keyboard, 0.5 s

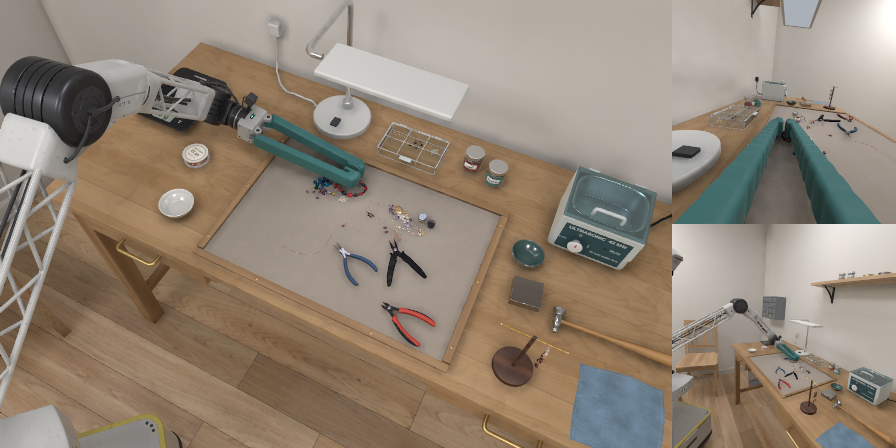R 46 1001 856, 89 17 -42, -43 0 -90, 4. Camera 1781, 0 82 57, 100 0 0

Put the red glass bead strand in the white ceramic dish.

> a1 r18 s2
